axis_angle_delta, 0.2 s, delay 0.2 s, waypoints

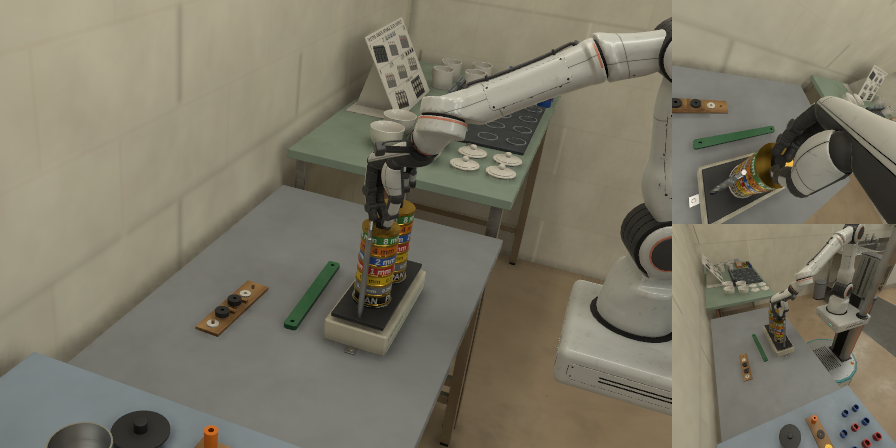R 584 59 1010, -1 0 -100, 71 -71 0, 13, tips 21 47 176, 34 81 178, 9 83 178, -14 60 79, -31 60 72. Base. Camera 223 1408 1688, 29 -84 -45, -93 -37 9

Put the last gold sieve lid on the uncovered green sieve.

position: 0.0 0.0 0.4; rotation: -0.34 -0.65 0.68 0.2; gripper: 1.6; thumb: 0.0 -0.2 0.0; index: 0.0 0.2 0.0; middle: 0.0 0.1 0.0; ring: 0.0 0.0 0.0; little: 0.1 0.0 0.0
base: 0.0 0.0 0.0
